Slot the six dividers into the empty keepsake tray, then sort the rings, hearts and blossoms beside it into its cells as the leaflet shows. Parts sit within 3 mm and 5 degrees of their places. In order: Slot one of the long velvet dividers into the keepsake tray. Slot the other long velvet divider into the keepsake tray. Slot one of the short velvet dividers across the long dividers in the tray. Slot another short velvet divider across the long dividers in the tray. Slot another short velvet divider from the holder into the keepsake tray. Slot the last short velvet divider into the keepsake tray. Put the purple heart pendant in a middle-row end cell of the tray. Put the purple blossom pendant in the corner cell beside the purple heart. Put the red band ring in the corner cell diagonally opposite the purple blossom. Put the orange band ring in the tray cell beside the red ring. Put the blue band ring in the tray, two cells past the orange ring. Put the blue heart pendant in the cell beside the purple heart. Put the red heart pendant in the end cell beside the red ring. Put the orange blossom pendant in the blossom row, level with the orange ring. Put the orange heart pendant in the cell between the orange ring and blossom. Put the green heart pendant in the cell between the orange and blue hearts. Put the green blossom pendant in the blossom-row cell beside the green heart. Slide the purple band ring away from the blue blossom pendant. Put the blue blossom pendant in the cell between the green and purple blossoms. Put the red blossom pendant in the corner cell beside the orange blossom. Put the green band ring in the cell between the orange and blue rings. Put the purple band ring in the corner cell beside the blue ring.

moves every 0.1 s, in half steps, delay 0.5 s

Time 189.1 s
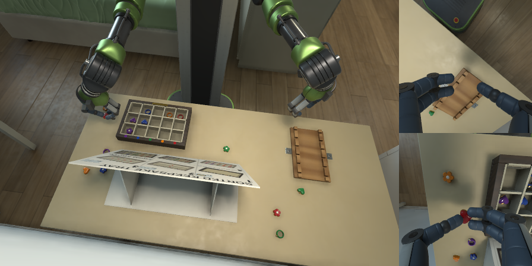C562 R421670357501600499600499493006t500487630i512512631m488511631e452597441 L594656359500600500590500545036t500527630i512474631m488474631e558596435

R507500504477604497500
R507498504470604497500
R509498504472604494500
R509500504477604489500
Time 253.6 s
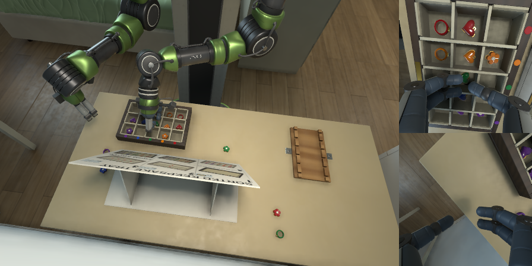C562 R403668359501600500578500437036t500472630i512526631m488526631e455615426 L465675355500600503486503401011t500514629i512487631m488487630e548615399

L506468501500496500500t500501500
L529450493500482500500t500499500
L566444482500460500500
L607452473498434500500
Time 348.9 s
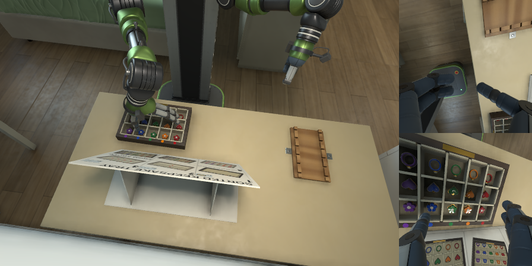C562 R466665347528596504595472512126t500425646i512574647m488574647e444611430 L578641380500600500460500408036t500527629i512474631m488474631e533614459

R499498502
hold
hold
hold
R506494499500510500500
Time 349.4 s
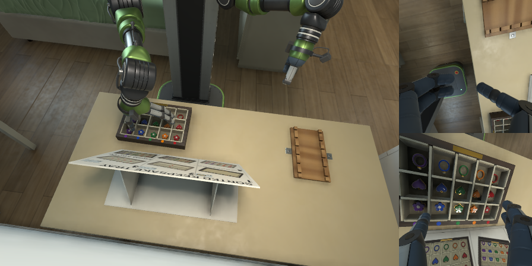C562 R464665347527596504595472512126t500425646i512574647m488574647e442612430 L578641380500600500460500408036t500527629i512474631m488474631e533614459

R511490495500518500500
R517492492500528500500
R520496491500534500500
R519502492500532500500
R515508494500526500500
R508516498
R504518499
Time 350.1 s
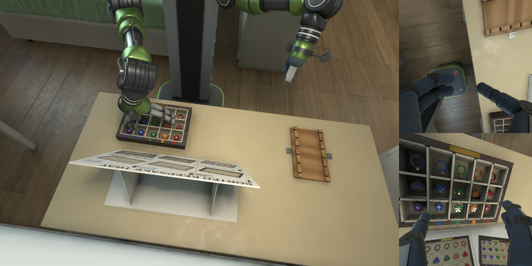C562 R464664347528596502596472508126t500425646i512574647m488574647e443611430 L578641380500600500460500408036t500527629i512474631m488474631e533614459

R500520500500502500500
R500516502
R499516502
R499514502
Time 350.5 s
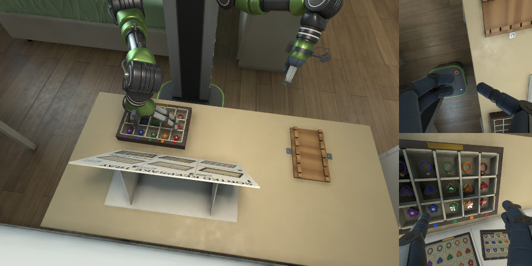C562 R468664345527596497596473489126t500425646i512574647m488574647e444610427 L578641380500600500460500408036t500527629i512474631m488474631e533614459

R499510502
R499506502
R500504502
R500504500
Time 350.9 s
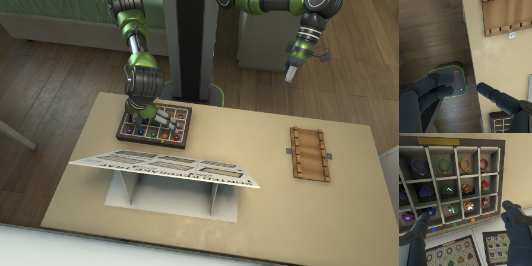C562 R468668344527596497595473486126t500425646i512574647m488574647e444610427 L578641380500600500460500408036t500527629i512474631m488474631e533614459

hold
R501500498
hold
R501500498
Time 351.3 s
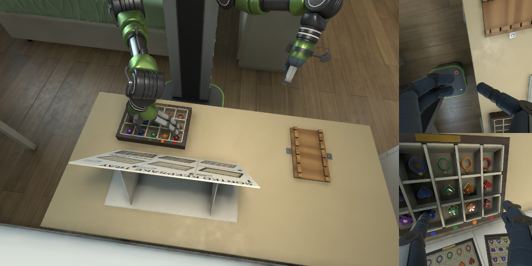C562 R468670345527596496595473487126t500425646i512574647m488574647e444610427 L578641380500600500460500408036t500527629i512474631m488474631e533614459

hold
hold
R499496502
R499494502
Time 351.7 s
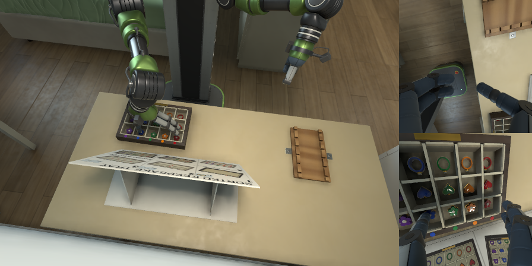C562 R468671344527596497595473486126t500425646i512574647m488574647e445610426 L578641380500600500460500408036t500527629i512474631m488474631e533614459

R499492502
R499488502
R499482502
R496478501
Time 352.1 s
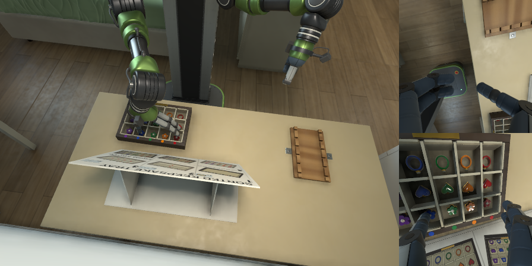C562 R469671344527596496595473486126t500425646i512574647m488574647e445610426 L578641380500600500460500408036t500527629i512474631m488474631e533614459

R482476500
R465478500
R452484499
R451492499
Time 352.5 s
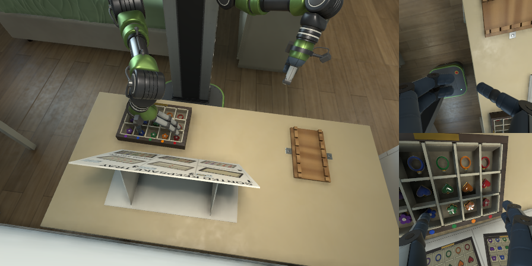C562 R469669344527596496595473487126t500425646i512574647m488574647e445610426 L578641380500600500460500408036t500527629i512474631m488474631e533614459

R465496498
hold
R494498501
hold
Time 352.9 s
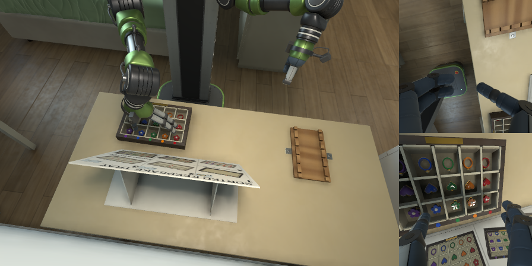C562 R465665344527596496595473487126t500425646i512574647m488574647e444610426 L578641380500600500460500408036t500527629i512474631m488474631e533614459

hold
hold
hold
R502484510500496500500
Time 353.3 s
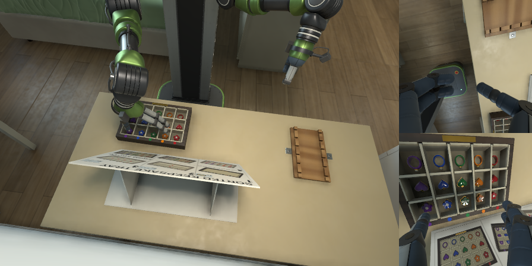C562 R459665343527596497595473487126t500425646i512574647m488574647e442611427 L578641380500600500460500408036t500527629i512474631m488474631e533614459

R507470523500492500500
R521464553500478500500
R533470580500464500500
R544482609500450500500
R549494622500444498500
R548508618500446498500
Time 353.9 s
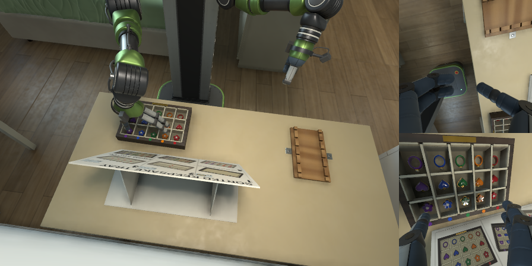C562 R459664344527596497595473487126t500425646i512574647m488574647e442611427 L578641380500600500460500408036t500527629i512474631m488474631e533614459

R540518601500452498500
R529530569500468500500
R515534539502482500500
R506528517
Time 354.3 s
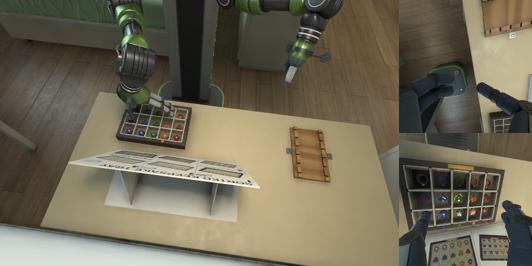C562 R464659356527596502596473505126t500425646i512574647m488574647e441613437 L578641380500600500460500408036t500527629i512474631m488474631e533614459

R501518506
R500512502
R499510502
R499514502
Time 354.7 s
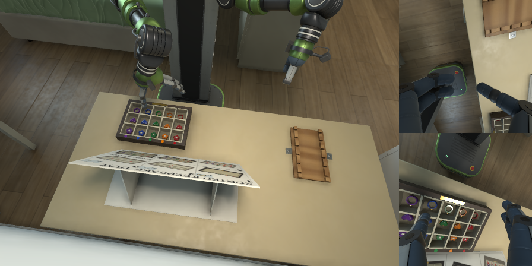C562 R472661374526596509590473534126t500425646i512574647m488574647e437615452 L578641380500600500460500408036t500527629i512474631m488474631e533614459

R499516502
R499518502
R500514502
R499512502
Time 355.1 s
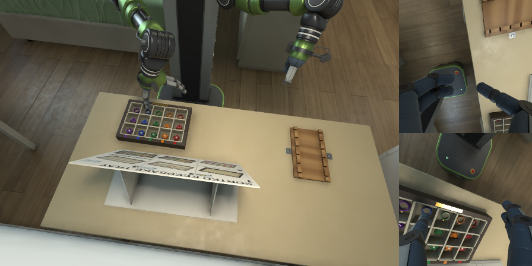C562 R473666376525596511589472536126t500425646i512574647m488574647e437616454 L578641380500600500460500408036t500527629i512474631m488474631e533614459

R498510500
R498508500
R498506500
R499504502
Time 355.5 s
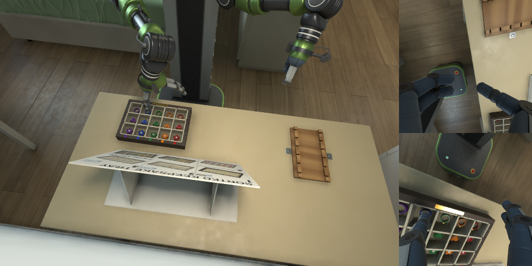C562 R473669376526596511589472536126t500425646i512574647m488574647e437616454 L578641380500600500460500408036t500527629i512474631m488474631e533614459

hold
hold
hold
R498500499
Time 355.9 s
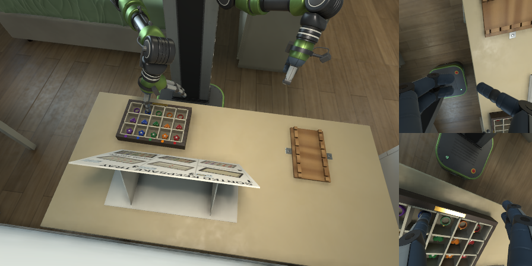C562 R473671376526596511589472536126t500425646i512574647m488574647e437616454 L578641380500600500460500408036t500527629i512474631m488474631e533614459

R497500497
R497502497
R498502500
Rt500499500
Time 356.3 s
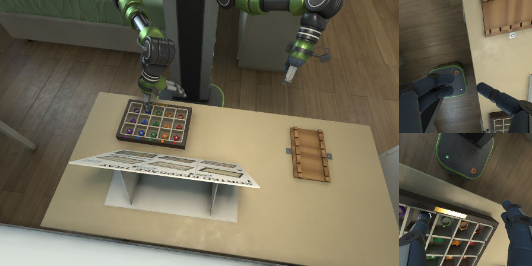C562 R473671376525596511589472536126t500425646i512574647m488574647e436616454 L578641380500600500460500408036t500527629i512474631m488474631e533614459

hold
R501500496500512500500t500499499
R504500489500522500500t500500499
R504500489500520500500
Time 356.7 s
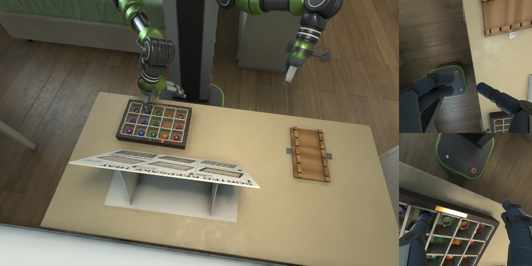C562 R472672375525596511589472536126t500425646i512574647m488574647e437616454 L578641380500600500460500408036t500527629i512474631m488474631e533614459

hold
R502496500
R500490502
R500486502
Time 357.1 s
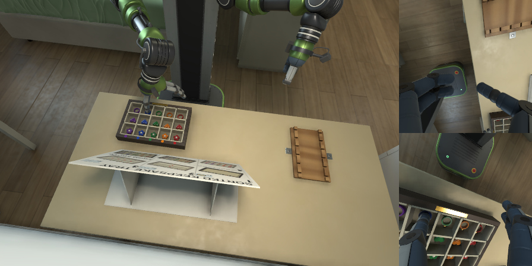C562 R472672375526596510590473534126t500424646i512574647m488574647e437616453 L578641380500600500460500408036t500527629i512474631m488474631e533614459

R500484502t500500501
R500480502
R500476500
R496474491
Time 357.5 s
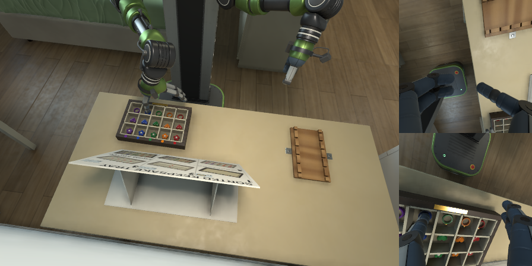C562 R473672374526596508593473526126t500425645i512574647m488574647e438615452 L578641380500600500460500408036t500527629i512474631m488474631e533614459

R490474476
R483482453
R478490433
R473496422
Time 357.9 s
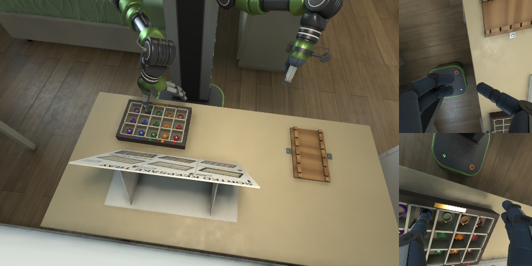C562 R473669374526596508592473526126t500424645i512574647m488574647e438615452 L578641380500600500460500408036t500527629i512474631m488474631e533614459

R473498422
R476498434498502500500
R483498453
R490498474
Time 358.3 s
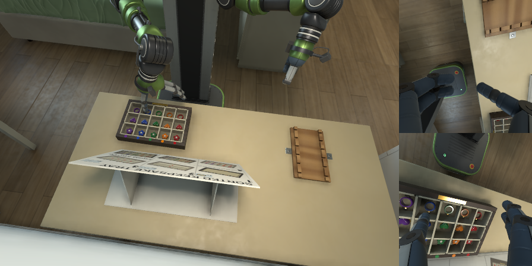C562 R472665370526596508592472526126t500425646i512574647m488574647e439615448 L578641380500600500460500408036t500527629i512474631m488474631e533614459

hold
hold
hold
hold
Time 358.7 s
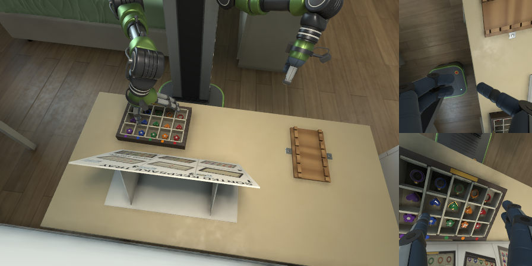C562 R467665356527596508592472526126t500425646i512574647m488574647e442613438 L578641380500600500460500408036t500527629i512474631m488474631e533614459

hold
hold
R510480508
R524464515500498500500
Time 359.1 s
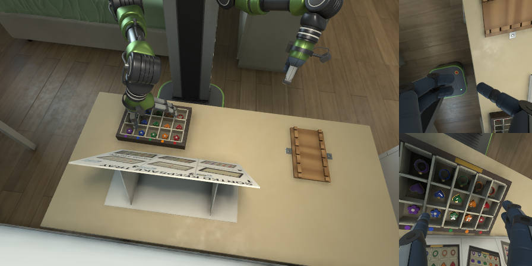C562 R466665352526596507593473526126t500425646i512574647m488574647e442613435 L578641380500600500460500408036t500527629i512474631m488474631e533614459

R559460531500494500500
R593470548500492500500
R624482563500490500500
R637494568500488498500
R633506567501488498500
R619518558501490498500
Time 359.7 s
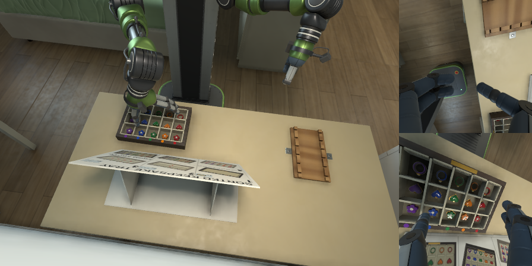C562 R469661354526596507593473526126t500425646i512574647m488574647e442613435 L578641380500600500460500408036t500527629i512474631m488474631e533614459

R584530542501492498500
R547538526
R519536512
R503530505
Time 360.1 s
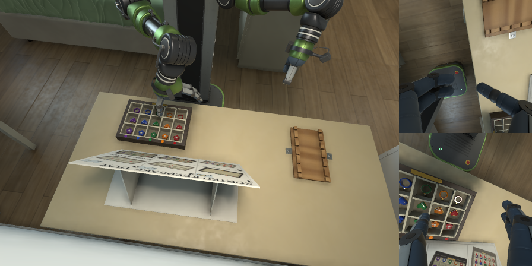C562 R490658364525596509591473532126t500425646i512574647m488574647e446613437 L578641380500600500460500408036t500527629i512474631m488474631e533614459

R499524502
R499518502
R499516502
R499514502
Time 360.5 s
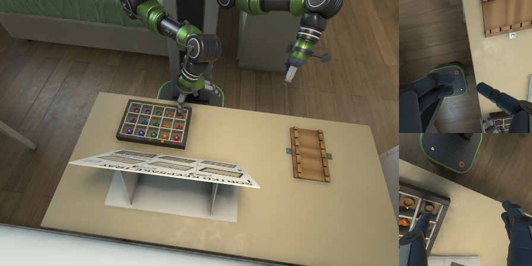C562 R505664371525596510589473536126t500425646i512574647m488574647e451612438 L578641380500600500460500408036t500527629i512474631m488474631e533614459

R498512500
R498510500
R498508500
R498506500
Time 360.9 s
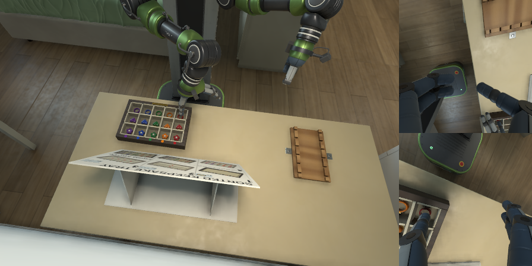C562 R505668371526596510589472536126t500425646i512574647m488574647e451612438 L578641380500600500460500408036t500527629i512474631m488474631e533614459

R498504500
hold
R499500502
hold
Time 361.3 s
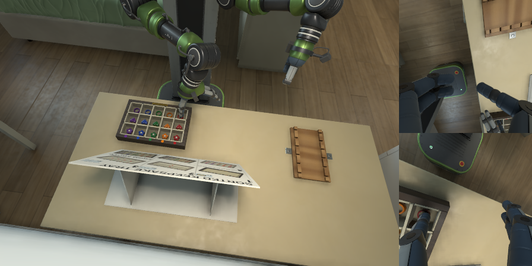C562 R505671371526596511589472536126t500425646i512574647m488574647e451612438 L578641380500600500460500408036t500527629i512474631m488474631e533614459

hold
Rt500501499
hold
R500500502500500500500
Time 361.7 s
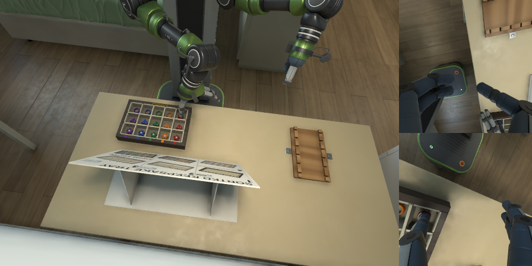C562 R505671371526596510589472536126t500425646i512574647m488574647e451612438 L578641380500600500460500408036t500527629i512474631m488474631e533614459

R502500501
R505498503t500499500
hold
R501500504
R499502502
hold
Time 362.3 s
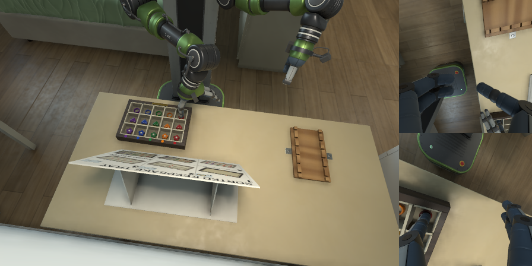C562 R505671371526596510589472536126t500426645i512574647m488574647e451612438 L578641380500600500460500408036t500527629i512474631m488474631e533614459

R497500503500498500500
R496500507500490500500t500500501
R493500512500480500500
R495500512500482500500
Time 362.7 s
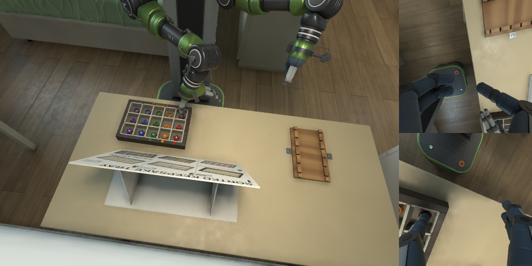C562 R505671371526596510589472536126t500425645i512574647m488574647e451612438 L578641380500600500460500408036t500527629i512474631m488474631e533614459

R496498507t500501500
R499496502
R500492502
R500488502
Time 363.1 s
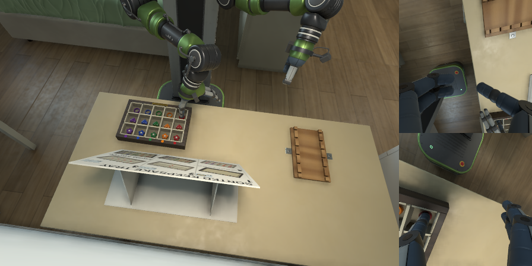C562 R505672371525596511588472538126t500425645i512574647m488574647e451612438 L578641380500600500460500408036t500527629i512474631m488474631e533614459

R501484504
R500478502
R498474500
R491472490
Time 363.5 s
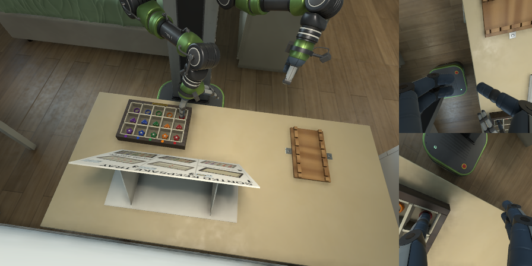C562 R504672373524596513585472545126t500425646i512574647m488574647e450613439 L578641380500600500460500408036t500527629i512474631m488474631e533614459

R481474474
R468482452
R457492432
R451498421
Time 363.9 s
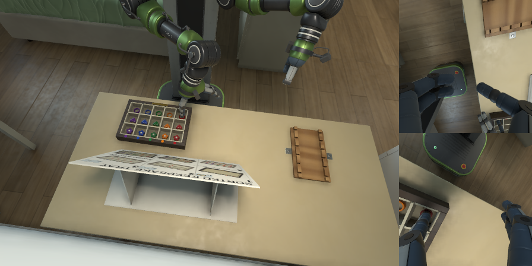C562 R505669373524596513585472545126t500425646i512574647m488574647e450613439 L578641380500600500460500408036t500527629i512474631m488474631e533614459

R447498416
R448498418
R449498422
R458498436
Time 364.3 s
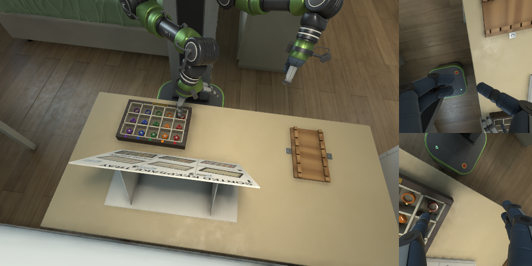C562 R502665368525596513585472545126t500425646i512574647m488574647e451612437 L578641380500600500460500408036t500527629i512474631m488474631e533614459

R468498452
R481498474
hold
hold
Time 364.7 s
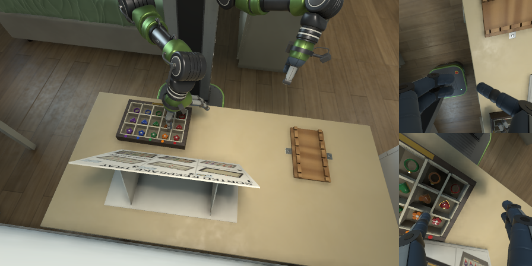C562 R494665356525596513585472544126t500425646i512574647m488574647e451610429 L578641380500600500460500408036t500527629i512474631m488474631e533614459

hold
hold
R498500500
hold
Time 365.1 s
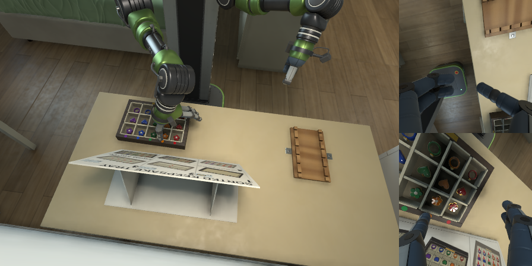C562 R487665344525596513585472544126t500425646i512574647m488574647e451608422 L578641380500600500460500408036t500527629i512474631m488474631e533614459

hold
hold
R502488518500502500500
R504482536500506500500
R508484562500510500500
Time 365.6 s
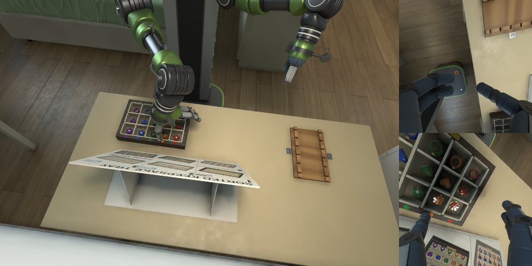C562 R487665343524596513585472545126t500425646i512574647m488574647e451608422 L578641380500600500460500408036t500527629i512474631m488474631e533614459

R512494577500514500500
R511506573500512500500
R509516553500508500500
R504522528
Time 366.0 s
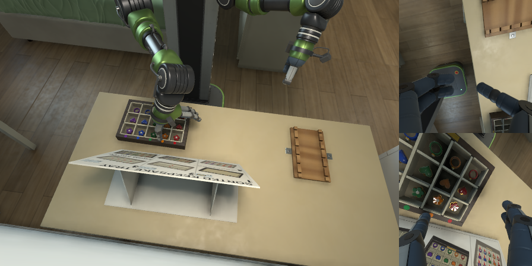C562 R487664345525596513585472544126t500425646i512574647m488574647e451608423 L578641380500600500460500408036t500527629i512474631m488474631e533614459

R501524512
R499522504
R499518502
R498514500
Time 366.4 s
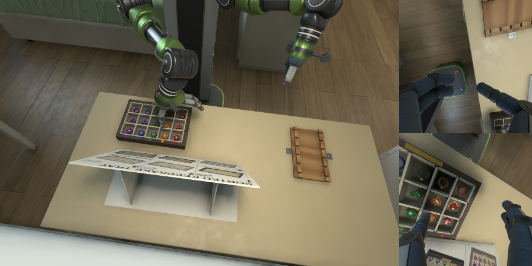C562 R489663357525596510589473538126t500425646i512574647m488574647e449611432 L578641380500600500460500408036t500527629i512474631m488474631e533614459

R496512501
R496510499
R496508499
R498506499
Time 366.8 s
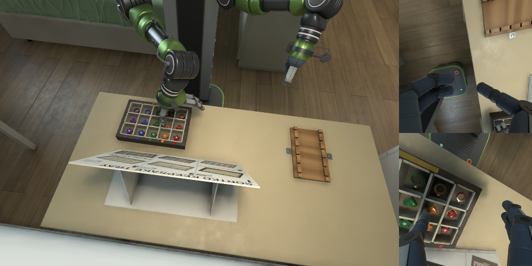C562 R490668359525596511589473537126t500425646i512574647m488574647e448612434 L578641380500600500460500408036t500527629i512474631m488474631e533614459

R498504500
R500502502
R501500506
Rt500499500
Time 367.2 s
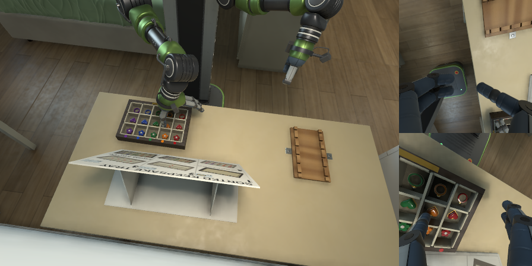C562 R489670359525596511589473537126t500425646i512574647m488574647e448612434 L578641380500600500460500408036t500527629i512474631m488474631e533614459

R500500508
hold
hold
R498496500t500501500
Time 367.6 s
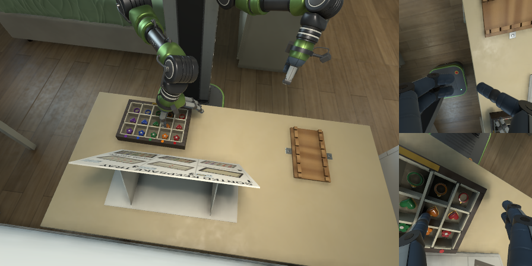C562 R489671358525596511589473537126t500425646i512574647m488574647e448612434 L578641380500600500460500408036t500527629i512474631m488474631e533614459

R498492500
R498488500
R500486502
R500482502
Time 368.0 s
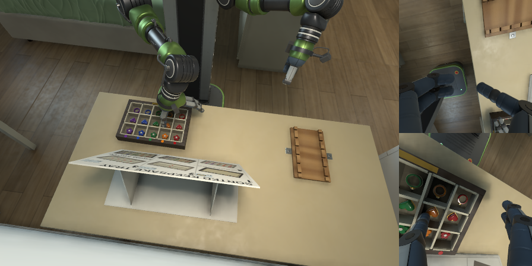C562 R489671359525596511589473537126t500424645i512574647m488574647e448612435 L578641380500600500460500408036t500527629i512474631m488474631e533614459

R498478500
R486476495
R472476486
R451484475
